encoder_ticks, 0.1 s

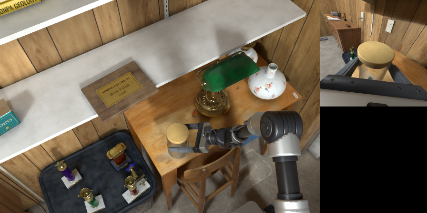R joints 29 60 13 103 99 49 -163, 636 30 158, 62 66 -43, 73 -68 0, 99. Torso joints 252. Camera 64 342 1426, 50 -22 -84, -49 -87 -6
2382,2735,2199,3215,3177,2605,191,99,252

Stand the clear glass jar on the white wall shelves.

2395,2624,2207,3271,3167,2600,255,89,252
